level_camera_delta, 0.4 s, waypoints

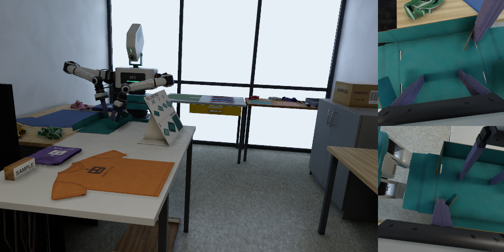R -604 438 2019, 24 97 -3, -12 0 -99, 0. L -516 462 1885, -35 94 4, 13 0 99, 110. Base. Camera 480, 1 24 97, 100 -4 0

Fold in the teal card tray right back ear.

R475505472500500500501 L499509500500500500501 B500500500
